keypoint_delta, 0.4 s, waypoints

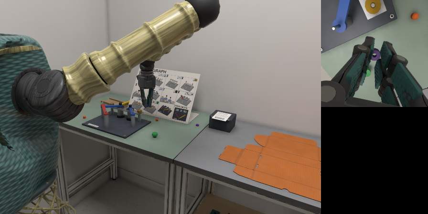R -61 420 1212, 1 100 0, 95 -1 32, 13. Base. Camera 563, 1 34 94, 100 -3 0

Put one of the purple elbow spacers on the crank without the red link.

R429488495511499503486500495 B500500500
